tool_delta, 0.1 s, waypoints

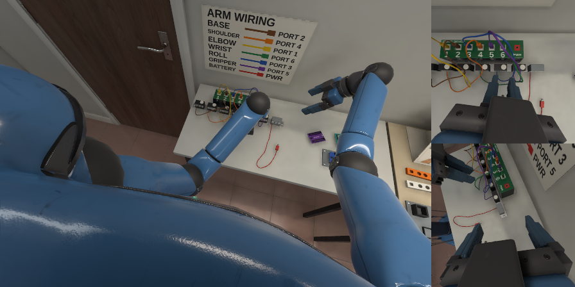R 373 619 493, -49 84 24, 44 0 90, 94. L 163 680 494, 14 85 51, 91 9 -40, 23. Camera 817, 0 90 44, 100 0 0

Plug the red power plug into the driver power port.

R500500501500500501500 L430513454506511573500
